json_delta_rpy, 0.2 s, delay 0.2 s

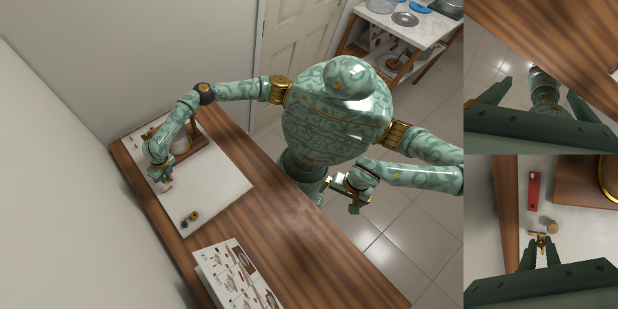R 613 -494 89, 14 -2 -99, -99 7 -14, 18. L 399 139 213, -1 0 -100, 1 -100 0, 110. Base. Camera 812 -31 1004, -42 -26 -87, -50 87 -2

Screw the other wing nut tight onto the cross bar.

{"right": {"position": {"x": -21.8, "y": 24.1, "z": 27.4}, "rotation": {"roll": -0.2, "pitch": 1.3, "yaw": 13.9}, "grip": 0.00}}
